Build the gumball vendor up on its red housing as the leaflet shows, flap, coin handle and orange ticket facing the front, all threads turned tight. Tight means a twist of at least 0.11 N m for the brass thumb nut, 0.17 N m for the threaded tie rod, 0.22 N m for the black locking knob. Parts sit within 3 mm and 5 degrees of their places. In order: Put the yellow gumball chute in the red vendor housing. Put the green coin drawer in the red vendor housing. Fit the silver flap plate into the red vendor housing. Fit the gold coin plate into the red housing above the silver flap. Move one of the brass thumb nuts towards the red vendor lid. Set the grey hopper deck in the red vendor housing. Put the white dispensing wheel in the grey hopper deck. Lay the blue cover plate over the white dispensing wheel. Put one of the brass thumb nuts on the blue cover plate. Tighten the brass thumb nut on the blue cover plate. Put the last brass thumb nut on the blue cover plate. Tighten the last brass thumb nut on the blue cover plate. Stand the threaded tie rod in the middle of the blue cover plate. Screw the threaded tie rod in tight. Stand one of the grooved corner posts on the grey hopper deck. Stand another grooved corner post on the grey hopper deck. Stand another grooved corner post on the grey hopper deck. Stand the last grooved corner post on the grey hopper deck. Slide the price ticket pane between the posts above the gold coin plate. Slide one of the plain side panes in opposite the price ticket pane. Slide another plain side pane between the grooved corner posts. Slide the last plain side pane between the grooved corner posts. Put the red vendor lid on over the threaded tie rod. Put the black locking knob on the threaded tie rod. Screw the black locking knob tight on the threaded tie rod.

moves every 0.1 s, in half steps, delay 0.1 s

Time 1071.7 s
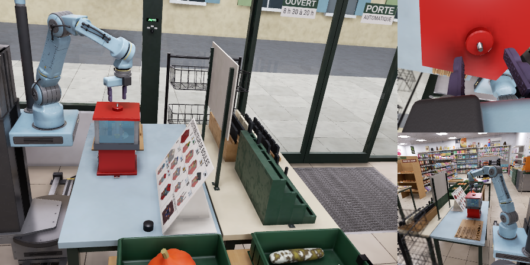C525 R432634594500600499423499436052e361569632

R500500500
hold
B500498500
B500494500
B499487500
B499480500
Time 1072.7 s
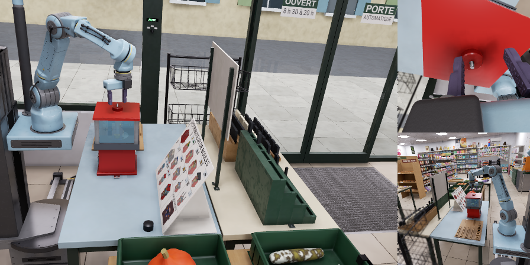C525 R435634580500600499423499436052e364569616

B499449501
B499445501
B497441501
B497438501
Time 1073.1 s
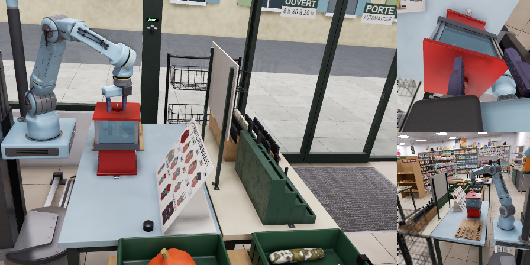C525 R439634558500600499423499436052e368570593

B498434501
B498433501
B497431501
B497429501
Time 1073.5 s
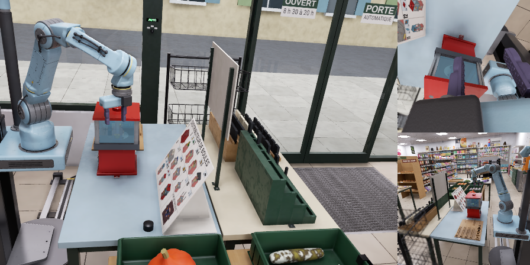C525 R444634530500600499423499436052e373569564

B497429501
B497430501
B498433501
B497434501
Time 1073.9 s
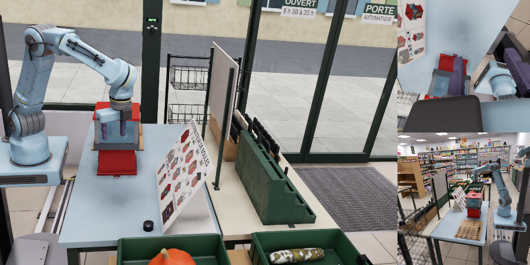C525 R450634500500600499424500436052e379569534

B497437501
B498440502
B497444501
B497448501
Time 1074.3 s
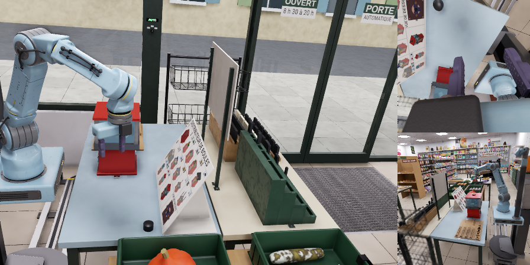C525 R455634474500600499424499435052e383570508

B498453501
B498458501
B498465500
B499472500
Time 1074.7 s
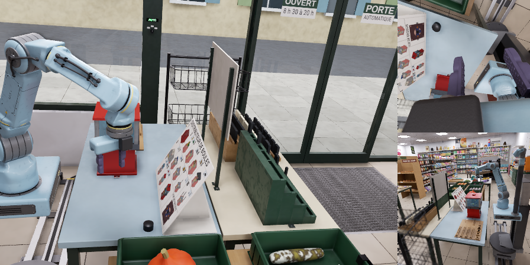C525 R458634456500600499424500435052e386570494

B499478501
B499485501
B500491500
hold
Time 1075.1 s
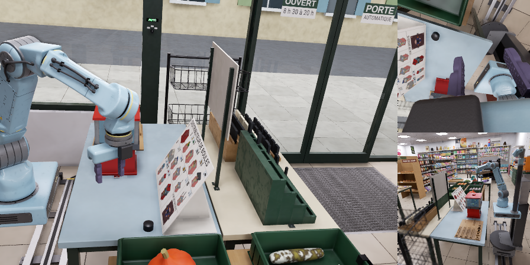C525 R460634446500600499424500435052e388569483

hold
hold
hold
hold
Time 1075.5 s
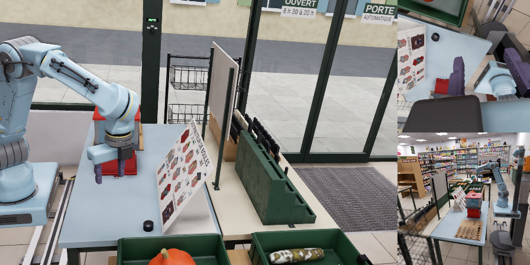C525 R460634446500600499424499435052e388569483

hold
R505512512500500500496
R510526523
R517544538
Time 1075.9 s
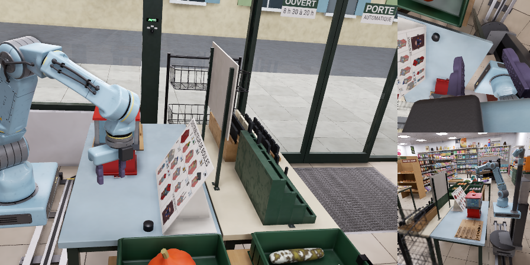C525 R461637448500600499424499435048e389570484

R522556550
R526566560
R527570564
R528574566
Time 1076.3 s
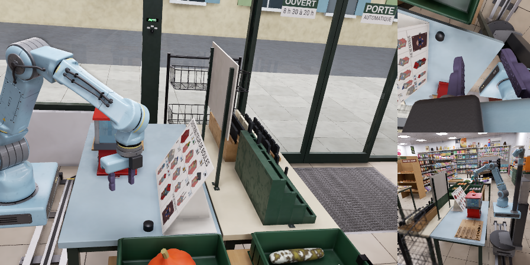C525 R466651460500600499424500435048e394571486

R528572563500502500500
R528574566
R528572566
R527572564
